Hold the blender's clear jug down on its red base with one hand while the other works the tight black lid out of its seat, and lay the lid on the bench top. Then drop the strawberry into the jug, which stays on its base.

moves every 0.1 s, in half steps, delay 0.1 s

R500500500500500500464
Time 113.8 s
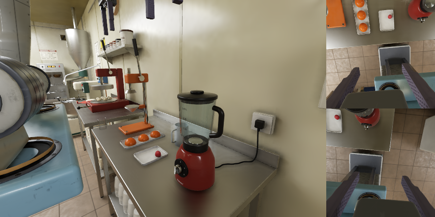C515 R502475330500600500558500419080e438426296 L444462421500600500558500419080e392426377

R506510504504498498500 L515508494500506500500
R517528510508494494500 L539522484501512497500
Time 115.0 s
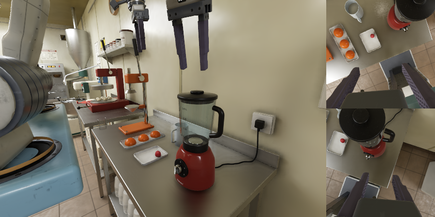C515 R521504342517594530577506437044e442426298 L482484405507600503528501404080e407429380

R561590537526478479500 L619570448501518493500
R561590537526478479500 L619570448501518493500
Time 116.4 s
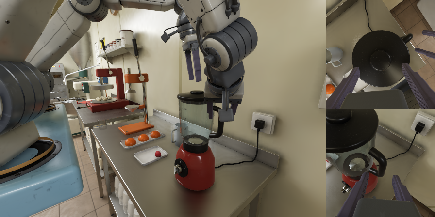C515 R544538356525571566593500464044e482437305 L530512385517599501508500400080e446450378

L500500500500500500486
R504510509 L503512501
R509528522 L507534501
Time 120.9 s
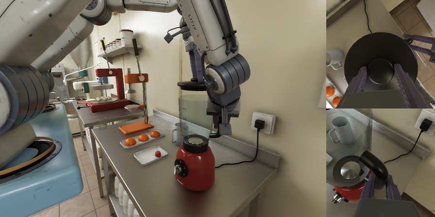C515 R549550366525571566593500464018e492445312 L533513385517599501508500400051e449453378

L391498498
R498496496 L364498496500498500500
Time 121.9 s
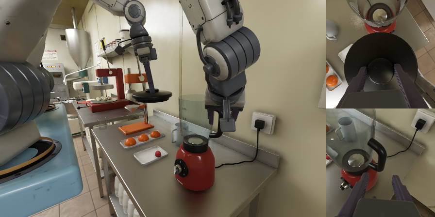C515 R543541351525570566593500464044e483438303 L490524383518598502510500400051e413430376

R485476463 L484654498
R492488482 L491654499
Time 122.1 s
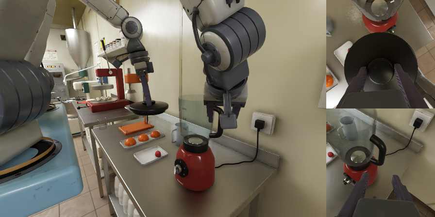C515 R541537346526571566593500464044e479435301 L487535383517599501510500400051e416431376

L491654499
L491654499
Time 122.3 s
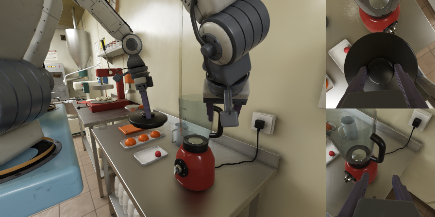C515 R540536344526571566593500464044e477434300 L486548383517599501510500400051e423434377

L491654499
L491654499
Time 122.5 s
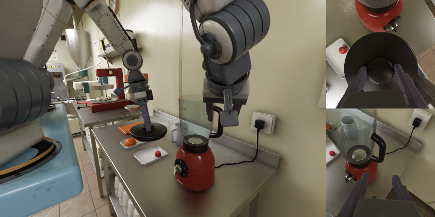C515 R540536344525571566593500464044e477434300 L486560383517599501510500400051e431438378

L491654499
L492654501
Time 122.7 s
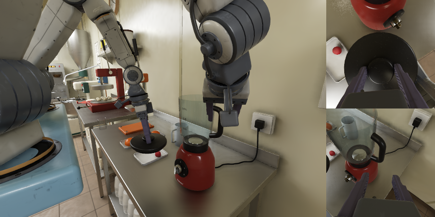C515 R540536344525571566593500464044e477434299 L485572383517599501510500400051e440445378

L494650500
L494642500
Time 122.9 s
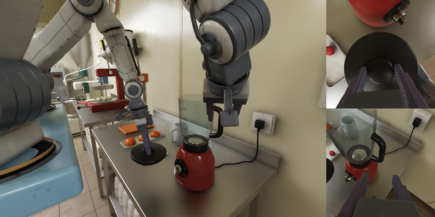C515 R540536344525571566593500464044e477434299 L485584383517599502510500400051e448453379

L493616499
L495590498
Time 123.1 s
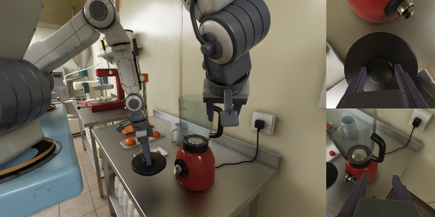C515 R540536344525571566593500464044e477434300 L484596383517599502510500400051e456462380

L497562499
L497544499
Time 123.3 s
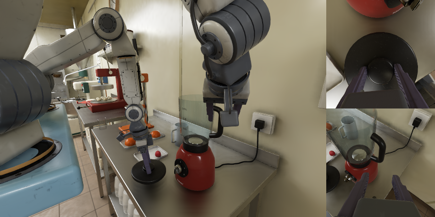C515 R540536344525571566593500464044e477434300 L484604383517599502510500401051e460469381

L498526501
hold
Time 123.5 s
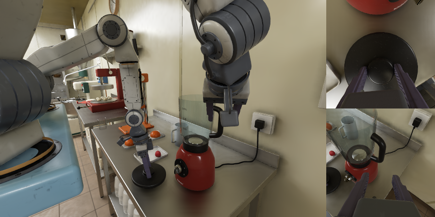C515 R540536344525571566593500464044e477434300 L484608383517599502510500400051e462473381

L500504500
hold
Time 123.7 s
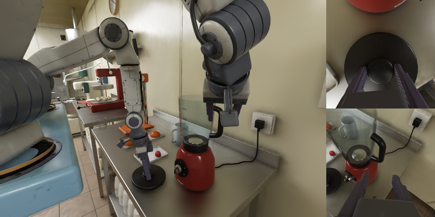C515 R540536344525571566593500464044e477434300 L484610383517599502510500400051e463474381

hold
L500500500500500500515
hold
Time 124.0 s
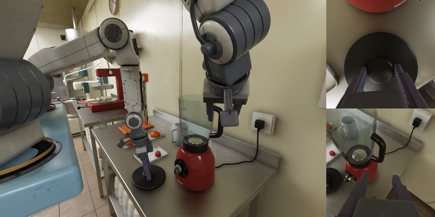C515 R540536344525571566593500464044e477434300 L484610383517599502510500400051e463474381

hold
hold
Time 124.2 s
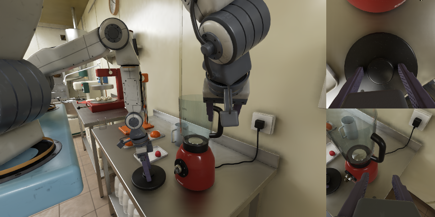C515 R540536344525571566593500464044e477434300 L484610383517598502510500400066e463474381

L500496500
L500472500
L502446504500502500500
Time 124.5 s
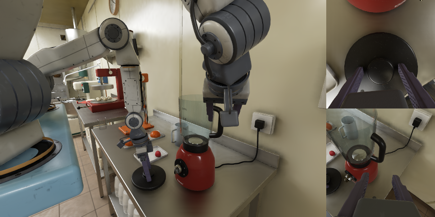C515 R540536344525571566593500464044e477434300 L484610383517599502510500400066e463474381

L503430523503512503500
L506430545505522507486
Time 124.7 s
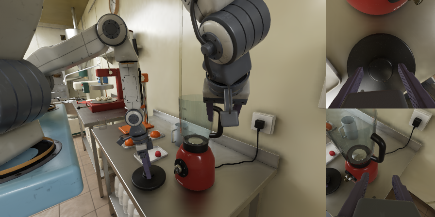C515 R540536344525571566593500464044e477434300 L484605383517598502509500400066e462471381

L509452568506534510500
L511474578507540512500
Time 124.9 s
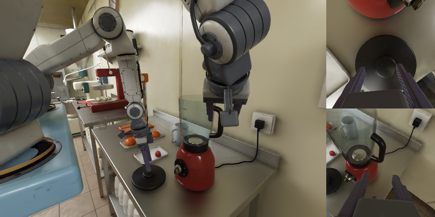C515 R540536344525571566593500464044e477434300 L484600387516599502503502400052e459466382

L513492583505544513500
L514500585505546513500
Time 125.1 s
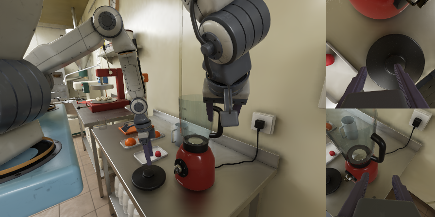C515 R540536344525571566593500464044e477434300 L485598393513599503492504400052e457464386

L514504585503546512500
L511506584503548512500
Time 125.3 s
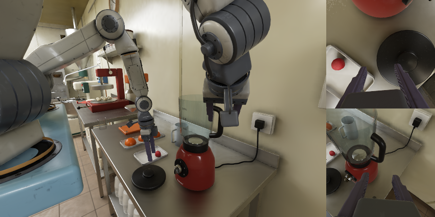C515 R540536344525571566593500464044e477434300 L486598399509600502480504402052e456465390

L513506583500546511500
L512508582500546511500
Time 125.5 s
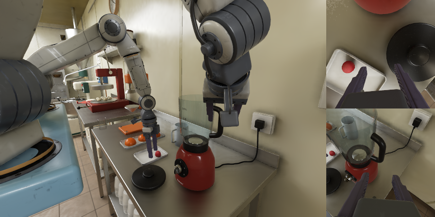C515 R540536344525571566593500464044e477434299 L487598406506600502468504405052e456467395

L512514586500544511500
L513524590499540509500
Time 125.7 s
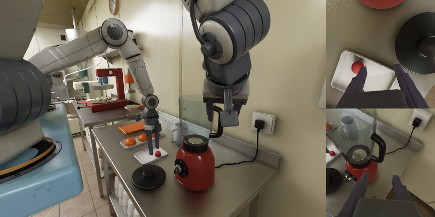C515 R540536344525571566593500464044e477434300 L488599412504600501456502410052e456469399

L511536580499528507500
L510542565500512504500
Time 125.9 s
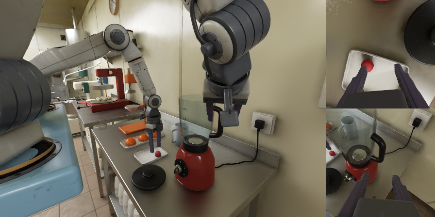C515 R540536344525571566593500464044e477434300 L489601419501600500446501416052e456472403

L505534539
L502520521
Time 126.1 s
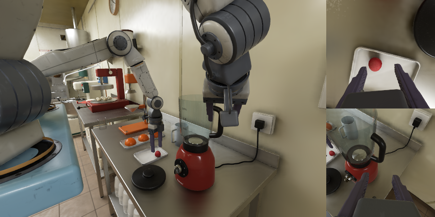C515 R540536344525571566593500464044e477434300 L490604424500600500444500417052e456477407

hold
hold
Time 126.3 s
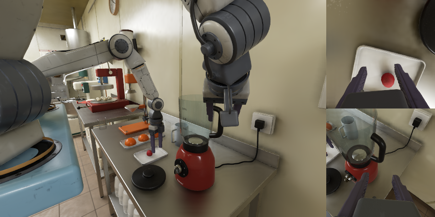C515 R540536344525571566593500464044e477434300 L490606426499600500444500417052e457479408

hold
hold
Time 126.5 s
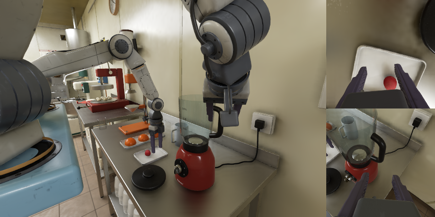C515 R540536344525571566593500464044e477434300 L490606426500600500444500417052e457479409

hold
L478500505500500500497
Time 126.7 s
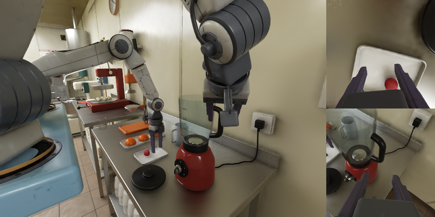C515 R540536344525571566593500464044e477434300 L490606426500600500444500417052e457479409

L454500510500500500496
L427502517
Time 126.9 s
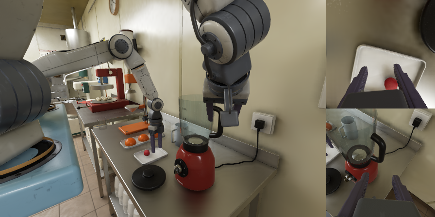C515 R540536344525571566593500464044e477434300 L489606426500600500444500417048e457479409

L416506522500500500497
L430518518
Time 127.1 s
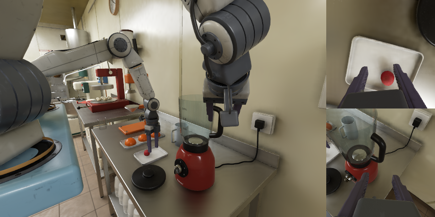C515 R540536344525571566593500464044e477434300 L483606428500600500444500417045e455478410

L451532512
L474544506
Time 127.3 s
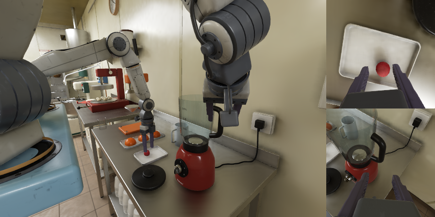C515 R540536344525571566593500464044e477434300 L478607429500600500444500417045e453476413

L487546501
L496534502
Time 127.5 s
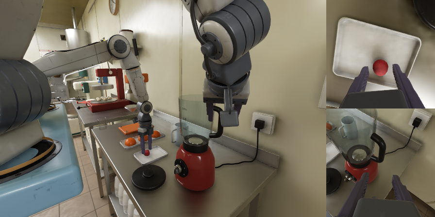C515 R540536344525571566593500464044e477434300 L476611430500600500444500417045e453478415

hold
hold
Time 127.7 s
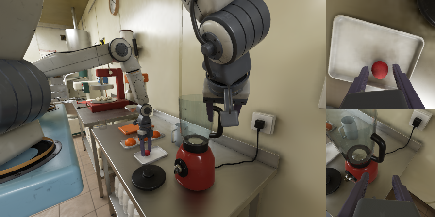C515 R540536344525571566593500464044e477434300 L475614430500600500444500417045e454481415

L500502500499500498497
hold
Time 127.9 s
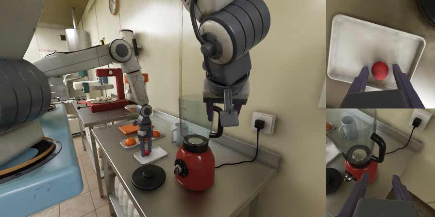C515 R540536344525571566593500464044e477434300 L475614430500600500444500417045e454482416

L500500500500500500497
hold
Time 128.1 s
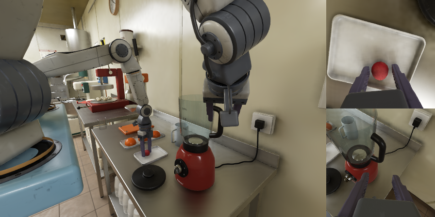C515 R540536344525571566593500464044e477434300 L475614430500600500444500417039e454482416

L500498500500500500497
hold
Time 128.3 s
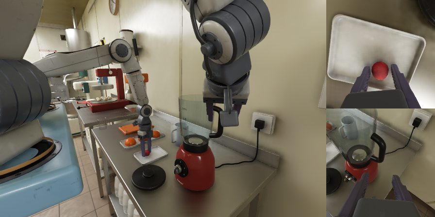C515 R540536344525571566593500464044e477434300 L475614430500600500444500417036e454482416

L500500500500500500497
L500500500
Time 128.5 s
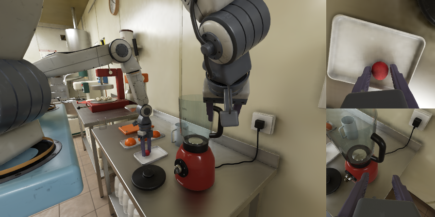C515 R540536344525571566593500464044e477434300 L475614430500600500444500417033e454482416

L500500500500500500497
hold
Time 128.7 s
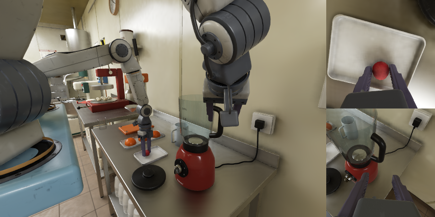C515 R540536344525571566593500464044e477434300 L475614430500600500444500417030e454482416

L500500500500500500497
hold
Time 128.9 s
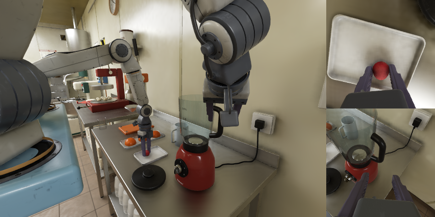C515 R540536344525571566593500464044e477434300 L475614430500600500444500417030e454482416

hold
hold
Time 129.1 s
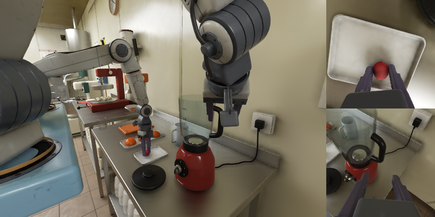C515 R540536344525571566593500464044e477434300 L475614430500600500444500417029e454482416

L500468500
L501436497
L510396492499496498500
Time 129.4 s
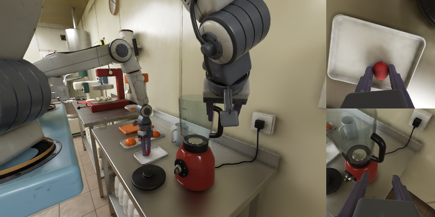C515 R540536344525571566593500464044e477434300 L475614430500600500444500417029e454481416

L519374483499490498500
L533362475501484497500
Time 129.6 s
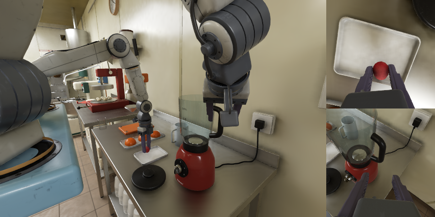C515 R540536344525571566593500464044e477434300 L476607429500600500444500417029e452475414

L541360468503480497500
L546360464502478495500
